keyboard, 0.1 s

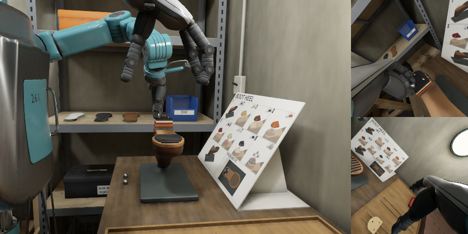R -16 -4 400, 0 100 0, 97 0 24, 96, tips 15 -12 123, 21 106 124, 4 106 125. L -54 114 816, 0 100 0, 16 0 -99, 6, tips 7 -35 124, 24 -57 125, 6 -56 124. Base. Camera 314, 0 15 99, 100 -2 0

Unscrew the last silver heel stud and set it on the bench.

L> e10 z4 thumb 0 1 0 index 0 -1 0 middle 0 -1 0
